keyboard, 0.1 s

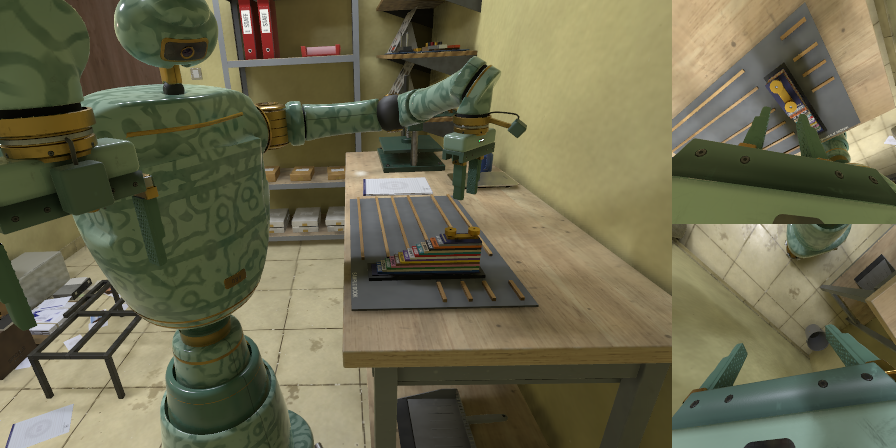R -232 180 312, 0 100 0, 56 0 83, 110. L 254 264 758, 0 100 1, -76 1 -65, 38. Base. Camera 463, -2 40 92, 100 5 0

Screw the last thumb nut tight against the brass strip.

L> a9 r9
